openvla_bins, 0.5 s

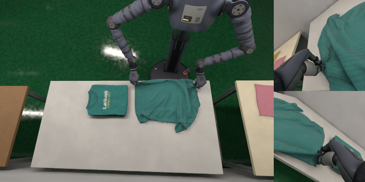R 5 -72 1362, 15 46 87, 1 88 -47, 0, tips 16 45 125, 21 56 127, 3 48 126, -13 47 122, -28 48 109. L 513 -45 1326, 6 34 94, -24 -91 34, 0, tips 15 -41 125, 23 -52 126, 7 -50 126, -12 -47 122, -27 -49 109. Base. Camera 2107, -6 -34 -94

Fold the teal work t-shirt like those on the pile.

128 128 128 128 128 128 0 128 128 128 128 128 128 128 128 128 128 128 128 128 128 128 155 130 91 130 137 151 0 128 128 128 128 128 128 128 128 128 128 128 128 128 128 128 128 128 128
